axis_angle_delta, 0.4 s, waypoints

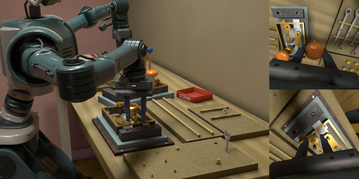R 332 -263 54, -1 0 -100, -96 29 1, 36. L 340 232 148, 0 0 -100, -20 98 0, 51. Base. Camera 201 -1373 460, 11 96 -27, 99 -13 -3

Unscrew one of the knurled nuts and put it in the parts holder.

right rotation: 0.09 -0.97 0.24 0.1; gripper: 1.3
left position: 0.0 0.0 0.1; gripper: 4.1
